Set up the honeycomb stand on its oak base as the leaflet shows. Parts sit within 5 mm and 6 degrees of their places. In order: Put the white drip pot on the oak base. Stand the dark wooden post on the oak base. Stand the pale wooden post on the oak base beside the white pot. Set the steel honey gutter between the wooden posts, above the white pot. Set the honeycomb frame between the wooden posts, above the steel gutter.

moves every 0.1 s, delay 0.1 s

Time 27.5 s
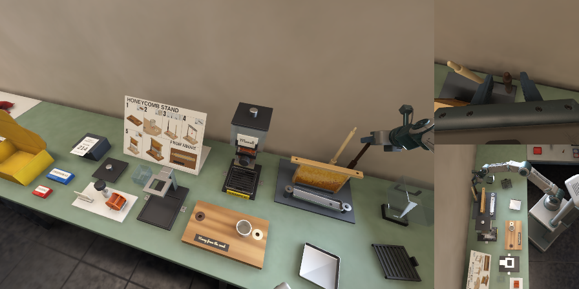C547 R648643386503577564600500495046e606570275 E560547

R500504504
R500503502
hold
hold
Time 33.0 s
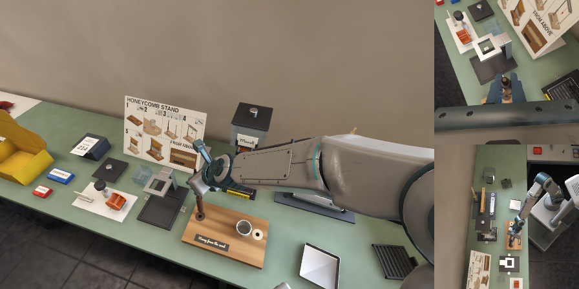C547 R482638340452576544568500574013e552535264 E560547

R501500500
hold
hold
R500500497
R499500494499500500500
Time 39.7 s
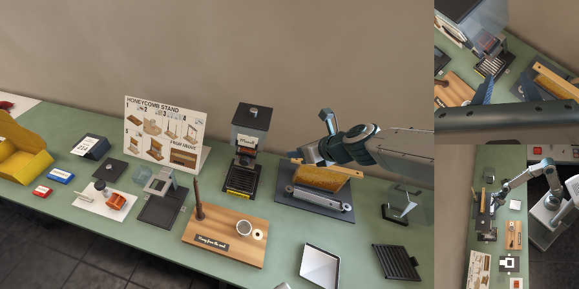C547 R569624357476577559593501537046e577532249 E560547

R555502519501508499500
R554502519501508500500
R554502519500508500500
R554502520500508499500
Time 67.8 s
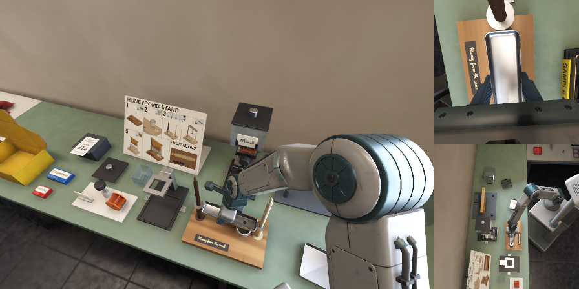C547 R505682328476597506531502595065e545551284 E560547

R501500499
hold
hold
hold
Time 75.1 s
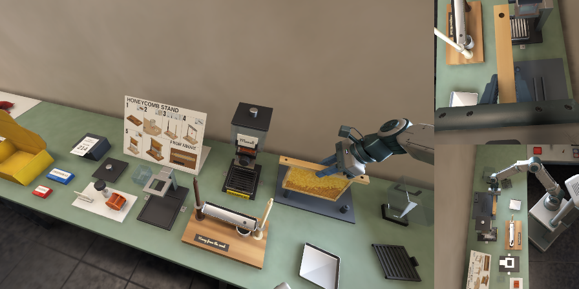C547 R579637344449584517532500595026e593544259 E560547

R450495475
R449495480
R447493488e480486492
R445490496
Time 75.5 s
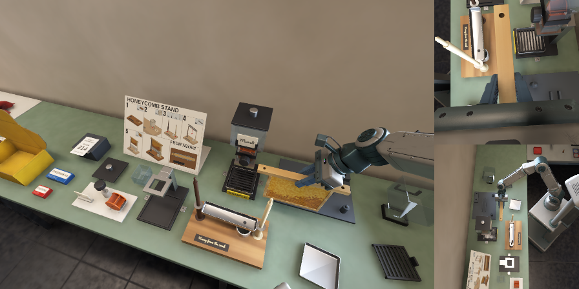C547 R558636336449584517532500595026e584536254 E560547

R444488501
R443487503501499500500
R443487504
R444487504
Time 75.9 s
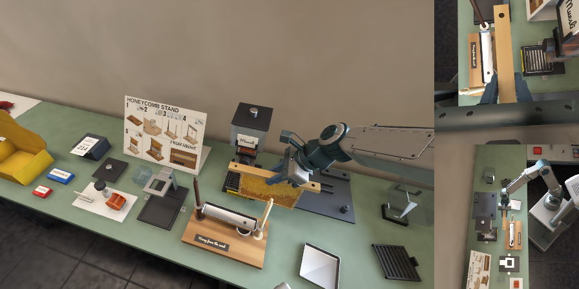C547 R534632337449585517531500595026e574533254 E560547

R447487504
R452488503
R464490502
R477493502
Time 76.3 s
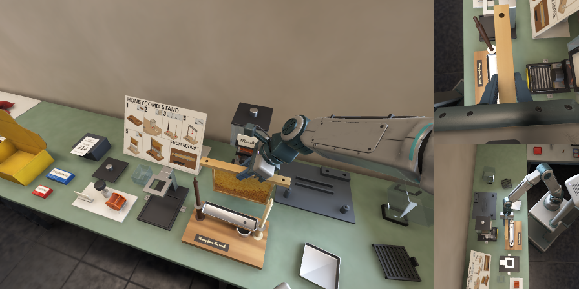C547 R514628338449585516531500595026e566532257 E560547

R490496501
hold
hold
hold
hold
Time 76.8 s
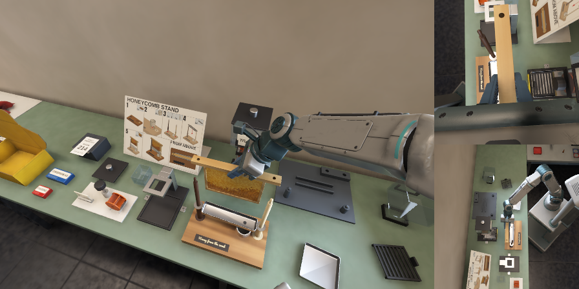C547 R512627339449585517531500595026e565532257 E560547

hold
R500498496
R499499491
R497499484
R496500479499501500500
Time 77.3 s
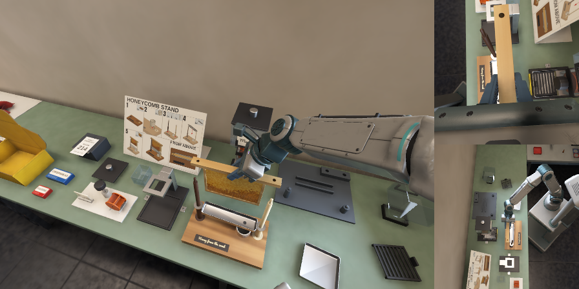C547 R511628336449585517531500595026e564531255 E560547

R496501477
R496502479
R497502485
R499502491
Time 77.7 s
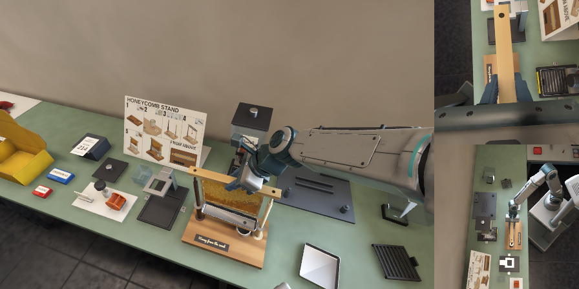C547 R509629328450585516532501595026e563528250 E560547

R500500496
hold
hold
R500499499
R501501499
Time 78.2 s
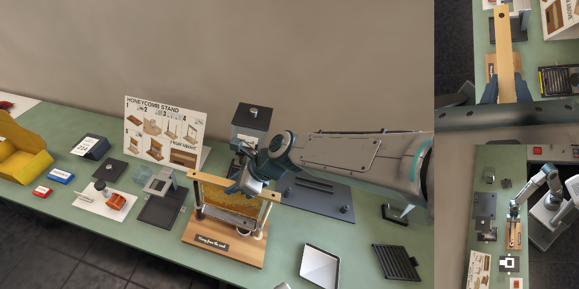C547 R509630327450585516532501595026e562528250 E560547

R501503498
R501504499
R500504500
R500504500
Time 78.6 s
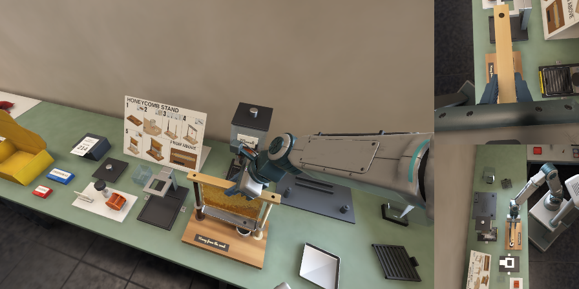C547 R509632326450585516532501595026e563529251 E560547

R501504499
R501504499
R501504499
R500504499
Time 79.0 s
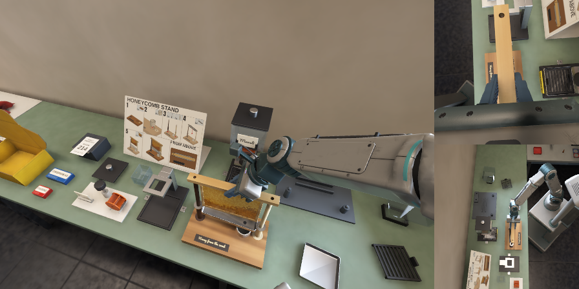C547 R509634327450585516532501595026e564530252 E560547

R500504499
R501504499
R501504500
R501504500
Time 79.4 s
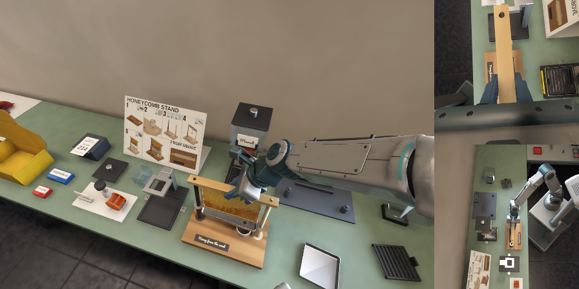C547 R509636326450585516532501595026e565531254 E560547

R501498499
hold
hold
hold
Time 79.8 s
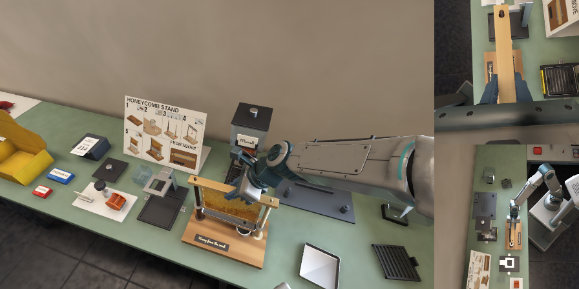C547 R509637326450585516532501595026e565531254 E560547

hold
hold
R500500500500500500529
hold
hold
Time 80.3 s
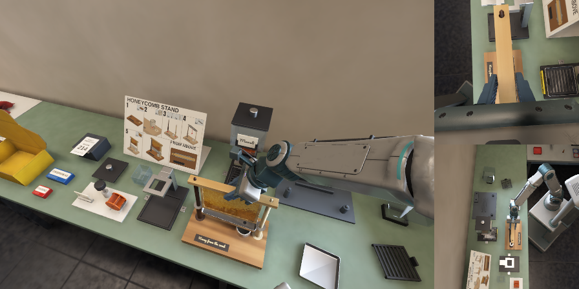C547 R509637327449585516532501595055e565531254 E560547

hold
hold
R502496499
R505492498
R510484496
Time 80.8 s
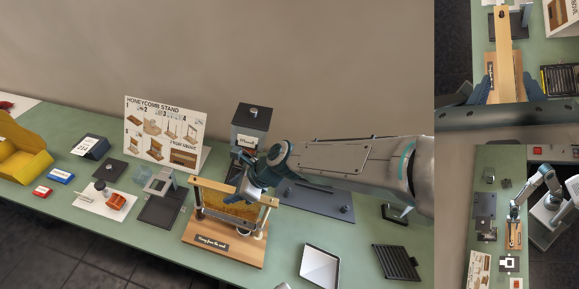C547 R510635326450585516532501595055e564530253 E560547

R516478494500501500500
R525472491500504500500
R532468488499506500500
R534469487500507500500
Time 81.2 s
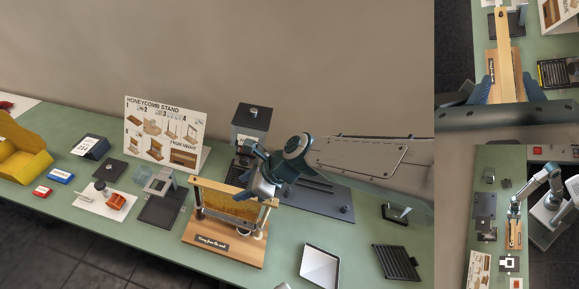C547 R519624323450585518537501593055e562525240 E560547

R533473487500507500500
R526481490500506500500
R518487494499505500500
R509494497
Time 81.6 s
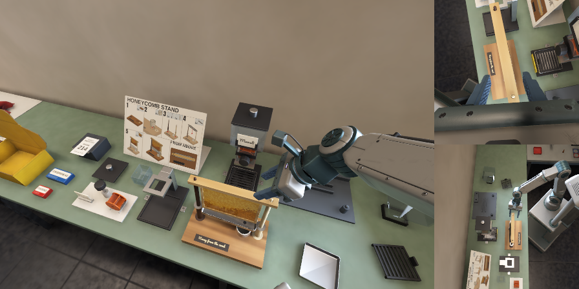C547 R530616319452585523545501589055e556522229 E560547

R503498499500501500500
hold
hold
hold
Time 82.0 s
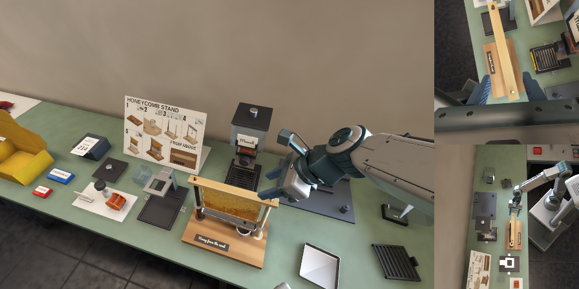C547 R531615318452585523546501589055e555521228 E560547

hold
hold
hold
hold
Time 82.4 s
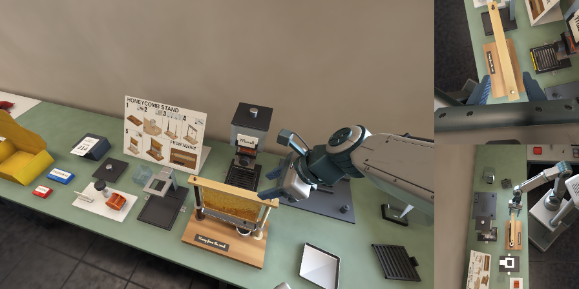C547 R531615318452585523545501589055e555522228 E560547

hold
hold
hold
hold
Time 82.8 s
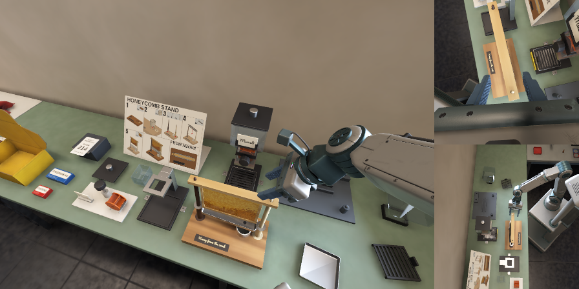C547 R531615318452585523545501589055e555522228 E560547

done
